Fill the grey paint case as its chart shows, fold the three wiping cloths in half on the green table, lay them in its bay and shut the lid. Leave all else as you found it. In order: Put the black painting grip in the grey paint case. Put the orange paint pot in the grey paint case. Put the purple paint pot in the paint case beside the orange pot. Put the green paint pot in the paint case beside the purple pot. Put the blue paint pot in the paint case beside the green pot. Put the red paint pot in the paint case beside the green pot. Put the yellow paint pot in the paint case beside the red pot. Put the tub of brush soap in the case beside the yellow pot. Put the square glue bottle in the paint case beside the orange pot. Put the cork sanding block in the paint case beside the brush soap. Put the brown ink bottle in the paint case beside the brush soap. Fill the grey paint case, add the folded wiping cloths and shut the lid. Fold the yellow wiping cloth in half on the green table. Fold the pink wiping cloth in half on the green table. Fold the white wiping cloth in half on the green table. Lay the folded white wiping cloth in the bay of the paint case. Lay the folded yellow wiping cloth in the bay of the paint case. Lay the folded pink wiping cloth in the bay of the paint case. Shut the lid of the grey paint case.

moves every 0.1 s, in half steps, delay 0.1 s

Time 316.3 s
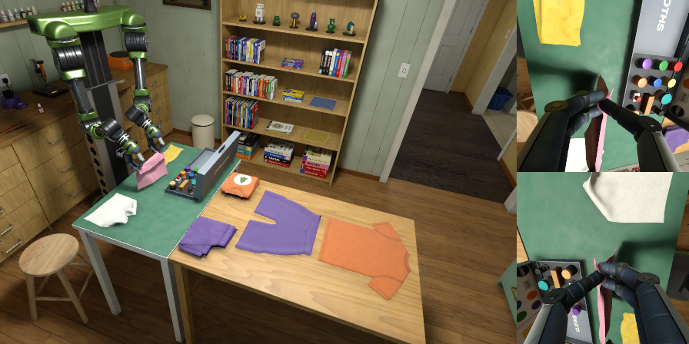C536 R361741569522597492407523529000t500494642i512506644m488505644e277723637 L376741610521597493592477468000t500504641i512493644m488493644e330714701

R517514497 L496502503
R520514496 L495502502
R521516497 L494502504
R516516499 L491502505
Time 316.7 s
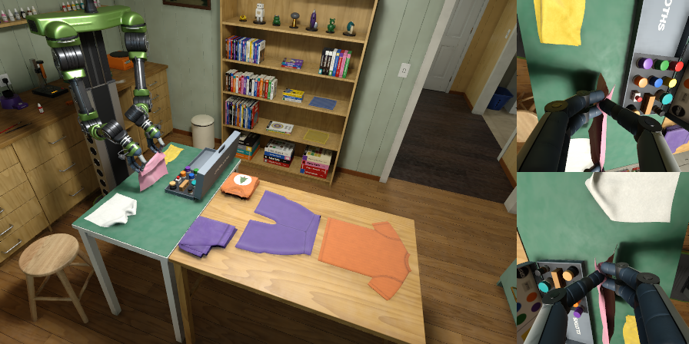C536 R363743568521597492407523529000t500494642i512506644m488505644e278723636 L376741610521597493592477468000t500504641i512493644m488493644e329714702

R511516501 L488504505
R498514504 L485506508
R488512507 L482506509
R477510511 L480508510
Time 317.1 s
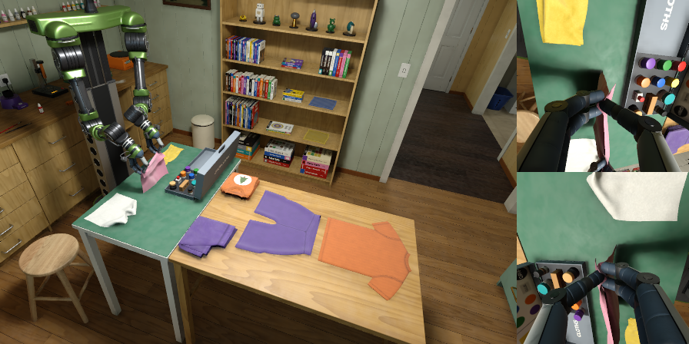C536 R365746568521597492407523529000t500494642i512506644m488505644e279723635 L374742611521597493592477468000t500504641i512493644m488493644e329714702

R469510514 L477510511
R464508514 L474512512
R462510515 L471514513
R462512515 L470518512
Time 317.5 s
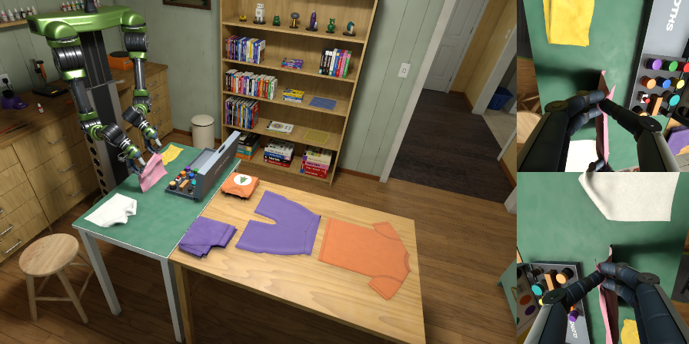C536 R361747569522597492407523529000t500494642i512506644m488505644e276724638 L371744612521597493592477468000t500504641i512493644m488493644e327715704

R462516515 L470522512
R463520516 L469526514
R463522516 L469528514
R463524516 L469530514
